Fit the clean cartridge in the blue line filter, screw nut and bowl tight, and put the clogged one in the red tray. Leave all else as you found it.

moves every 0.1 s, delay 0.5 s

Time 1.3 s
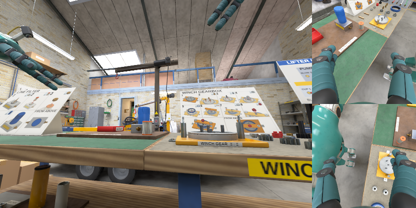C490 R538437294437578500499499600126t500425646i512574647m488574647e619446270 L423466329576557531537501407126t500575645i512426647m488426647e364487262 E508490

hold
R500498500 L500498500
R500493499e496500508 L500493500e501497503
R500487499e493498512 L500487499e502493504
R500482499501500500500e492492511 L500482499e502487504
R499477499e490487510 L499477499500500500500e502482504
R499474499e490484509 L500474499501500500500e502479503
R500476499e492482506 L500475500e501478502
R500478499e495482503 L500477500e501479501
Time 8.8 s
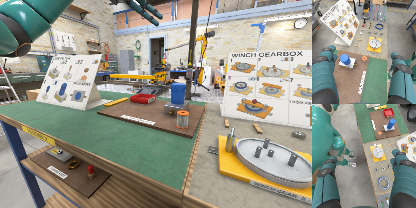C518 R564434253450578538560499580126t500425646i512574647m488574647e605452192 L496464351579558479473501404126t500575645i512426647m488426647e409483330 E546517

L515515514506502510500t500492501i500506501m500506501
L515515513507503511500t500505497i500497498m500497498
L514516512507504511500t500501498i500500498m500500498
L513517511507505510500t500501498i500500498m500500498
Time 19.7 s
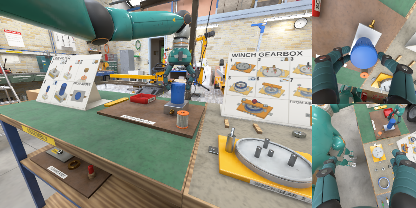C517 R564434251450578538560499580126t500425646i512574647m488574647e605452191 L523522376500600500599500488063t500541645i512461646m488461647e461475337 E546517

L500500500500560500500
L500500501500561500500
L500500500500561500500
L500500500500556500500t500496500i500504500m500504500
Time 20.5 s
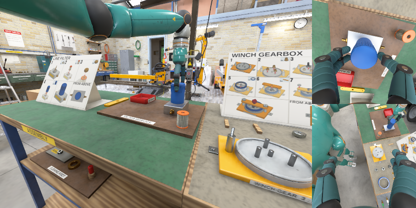C517 R564434251450578538560499580126t500425646i512574647m488574647e605452191 L523522376500600500457500410063t500541645i512461646m488461647e460472337 E546517

Lt500480495i500516497m500516497
Lt500467489i500525493m500526493
L500500500500496500500t500465487i500526492m500527492
L500500500500476500500t500465487i500526492m500528492
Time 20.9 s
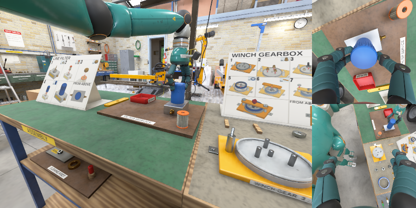C517 R564434251450578538560499580126t500425646i512574647m488574647e605452191 L523522376500600500424500435052t500535645i512466646m488466647e460472337 E546517

L500500501500453500500
L500500501500442500500m500527492e500505500
L500500500500440500500
L500500500500439500500
L500500500500439500500
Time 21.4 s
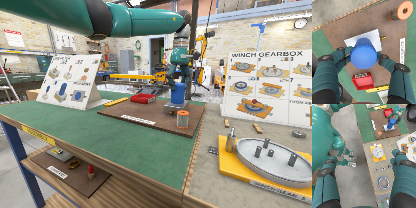C517 R564434251450578538560499580126t500425646i512574647m488574647e605452191 L523522376500600500425499433049t500534645i512468646m488468646e460472337 E546517

L500500500500440500500
L499500500499440500500
L499500500499439500500t500467488i500526493
L500500499500439500500
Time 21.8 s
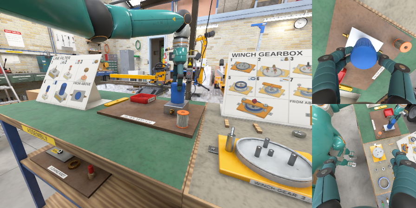C517 R564434251450578538560499580126t500425646i512574647m488574647e605452191 L523521376500600500492500400048t500533645i512468646m488468646e460473337 E546517

L500500499500440500500
L500500499500440500500
L500500499499440500500e501506499
L500500499499440500500
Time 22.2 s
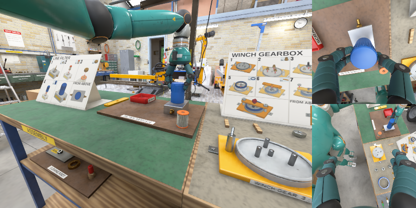C517 R564434251450578538560499580126t500425646i512574647m488574647e605452191 L523521376500600500580500440048t500533645i512468646m488468646e460474337 E546517

L500500499500439500500
L500500499500439500500
L500500499500440500500
L501500499500440500500
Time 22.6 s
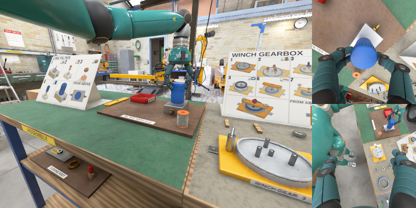C517 R564434251450578538560499580126t500425646i512574647m488574647e605452191 L523521376500600500597500525048t500534645i512468646m488468646e461474337 E546517

L501500499500440500500
L501500499500439499500
L501500499500439499500
L501500500500440500500
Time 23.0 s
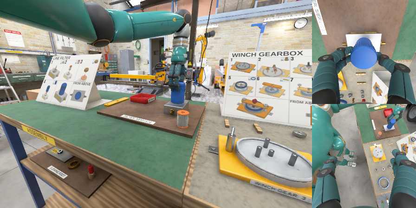C517 R564434251450578538560499580126t500425646i512574647m488574647e605452191 L523521376500600500542500591048t500534645i512469646m488468646e461476337 E546517

L501500500499440500500e505506498
L501500500499439500500
L501500500500439500500
L501500500500444500500t500474492i500519495m500520495
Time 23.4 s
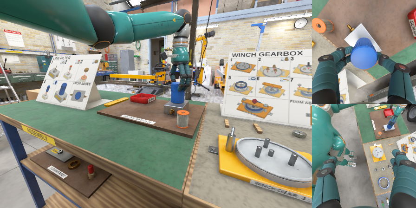C517 R564434251450578538560499580126t500425646i512574647m488574647e605452191 L523521376500600500455500589048t500534645i512469646m488468646e461477337 E546517

L500500500500464500500t500491498i500507499m500507499
L500501500500486500500t500501500i500499500m500499500
Lt500502500i500498500m500498500
L500501501500504500500t500503500i500497500m500497500
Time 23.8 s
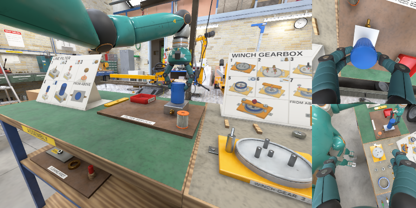C518 R564434253450578538560499580126t500425646i512574647m488574647e605452192 L524521377500600500402500522048t500534645i512469646m488468646e462479337 E546517

L500500501500525500500t500503500i500496500m500496500
L500500500500548500500t500505500i500494500m500495500
L500499500500559500500
L500499500500560500500t500502500i500497500
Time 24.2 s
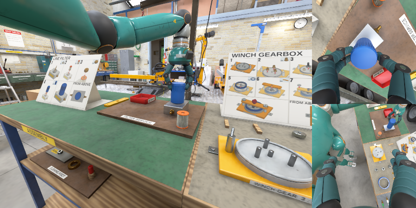C518 R565434253450578538560499580126t500425646i512574647m488574647e605452192 L524521377500600500402500479052t500536645i512467646m488466646e463480337 E546517

L500500500500560500500
L500500500501560500500
L500500500500560499500
L500500500500561500500
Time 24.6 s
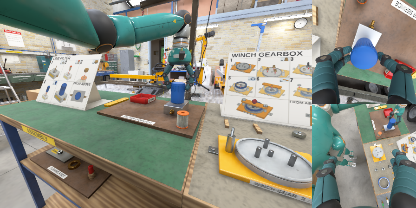C518 R565434253450578538560499580126t500425646i512574647m488574647e605452192 L524521377500600500403500525061t500540645i512462646m488462646e462480337 E546517

L500500500500561500500
L500499500500560500500
L500500501500560500500
L500500500501560500500e499501500
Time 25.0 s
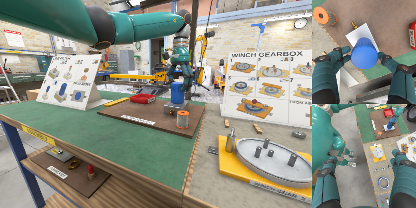C518 R565434253450578538560499580126t500425646i512574647m488574647e605452192 L524521377500600500459500591063t500541645i512461646m488461646e462478338 E546517

L500500500501561499500
L500500500500561500500
L500500500500560500500
L500500500500560500500
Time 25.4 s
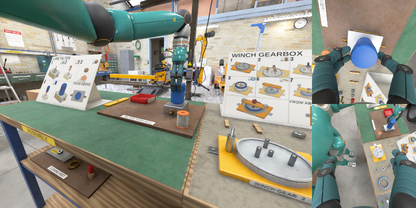C518 R565434253450578538560499580126t500425646i512574647m488574647e605452192 L524521377500600500545500589063t500541645i512461646m488461646e461476338 E546517

L500500500500560500500
L500499500500561500500
L500500500500561500500
L500500500500560500500
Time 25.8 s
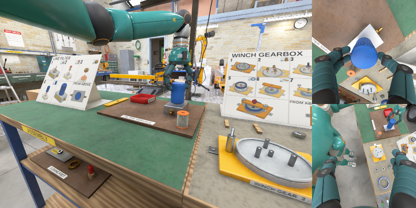C518 R564434253450578538560499580126t500425646i512574647m488574647e605452192 L524521377500600500598500521063t500541645i512461646m488461646e461475338 E546517

L500500500500560499500
L500500500500560499500
L500500500501560500500
L500499500501561500500
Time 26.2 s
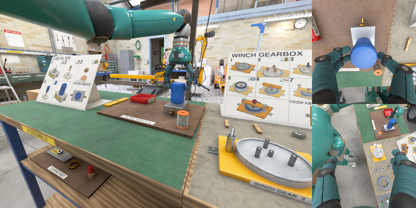C518 R565434253450578538560499580126t500425646i512574647m488574647e605452192 L524521377500600500578500437063t500541645i512461646m488461646e461474338 E546517

L500500500500561500500
L500500500500556500500t500496500i500504500m500504500
L500500500500535500500t500488500i500511500m500511500
L500500500500513500500t500491500i500506500m500507500
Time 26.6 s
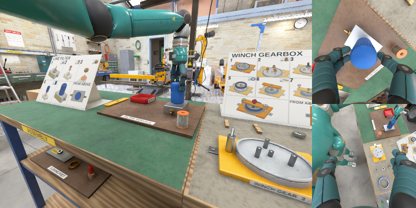C518 R564434253450578538560499580126t500425646i512574647m488574647e605452192 L524521377500600500500500400063t500541645i512461646m488461646e460473338 E546517

Lt500498500i500502500m500502500
Lt500492499i500506499m500506499
Lt500479495i500516497m500516497
Lt500467488i500526493m500526493
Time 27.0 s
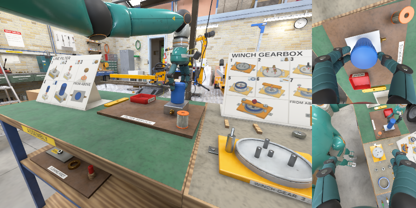C518 R565434253450578538560499580126t500425646i512574647m488574647e605452192 L524521377500600500426500432060t500539645i512462646m488462646e460472338 E546517

L500500500500496500500t500465487i500526492m500527492
L500500500500475500500t500465487i500527492m500527492
L500500501500453500500
L500500501500442500500t500466487
L500500500500440500500i500526492e502505500
L500500500499439500500
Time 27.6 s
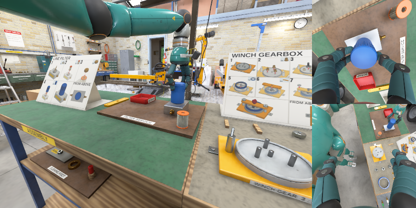C518 R565434253450578538560499580126t500425646i512574647m488574647e605452192 L524521377500600500423500436049t500534645i512468646m488468646e460472338 E546517

L500500500499439500500t500467488i500526493m500526493
L500500500500439500500
L500500500500439500500
L499500500499440500500
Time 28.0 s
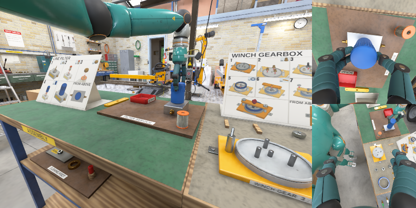C517 R565434253450578538560499580126t500425646i512574647m488574647e605452192 L524521377500600500470500405049t500533645i512468646m488468646e460472338 E546517

L499500500499440500500
L500500500499439500500
L500500499500439500500
L500500499500440500500
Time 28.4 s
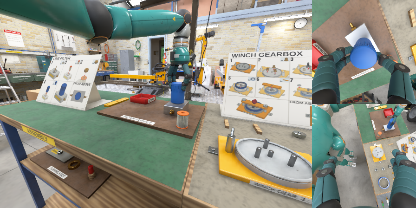C518 R565434253450578538560499580126t500425646i512574647m488574647e605452192 L524521377500600501556500417049t500533645i512468646m488468646e460474338 E546517

L500500499500440499500
L500500499500439499500e499507500
L500500499500439499500
L500500499499440500500
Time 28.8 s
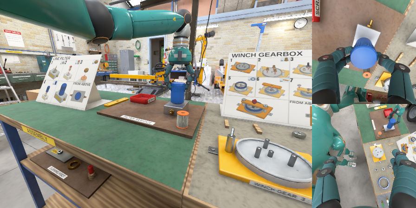C518 R565434253450578538560499580126t500425646i512574647m488574647e605452192 L524521377500600500600500491049t500533645i512468646m488468646e461474338 E546517

L500500499499440500500
L501501499500440500500
L501501499500440500500
L501500499500439500500
